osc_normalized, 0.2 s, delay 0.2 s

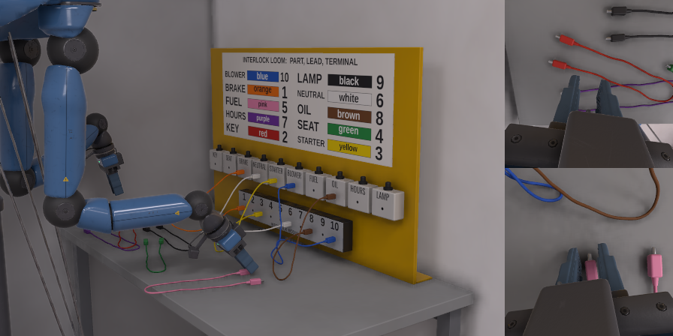R 481 -316 24, 60 -11 -79, -17 -98 0, 24. L 375 290 135, 25 -4 -97, -17 -98 0, 24. Base. Camera -450 -1723 596, 55 82 -18, 83 -56 -2

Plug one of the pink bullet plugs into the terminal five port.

[-0.056, 0.013, 0.045, 0.000, 0.000, 0.000, 0.49, 0.000, 0.000, 0.000, 0.000, 0.000, 0.000, 0.48, 0.000, 0.000, 0.000]
